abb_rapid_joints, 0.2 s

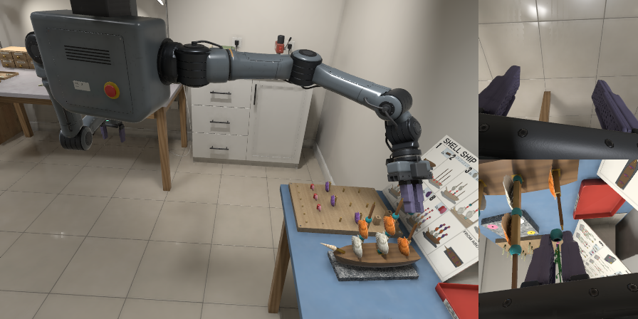R joints 91 58 100 64 45 26 -66, -70 -898 961, -59 -25 -77, 39 -92 -1, 14. L joints 0 2 15 99 10 -99 -25, 415 369 710, 0 0 -100, 0 100 0, 94. Torso joints 387. Base. Camera -758 -571 1430, 84 18 -51, 25 -97 6
T_ROB_R: MoveAbsJ [90.7,58.1,99.8,64.0,45.0,25.5,-65.6], vmax, fine, tool0;
T_ROB_R: g_MoveTo 14.2;
T_ROB_L: MoveAbsJ [0.0,1.6,15.1,98.8,9.8,-99.4,-24.8], vmax, fine, tool0;
T_ROB_L: g_MoveTo 94.0;
Set_torso [387.4];
Set_base [0.0,0.0,0.0];

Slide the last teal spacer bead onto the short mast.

T_ROB_R: MoveAbsJ [93.1,64.1,100.1,54.9,45.2,32.4,-61.8], vmax, fine, tool0;
T_ROB_R: g_MoveTo 0.0;
T_ROB_L: MoveAbsJ [0.1,1.7,15.1,98.7,9.8,-99.4,-24.7], vmax, fine, tool0;
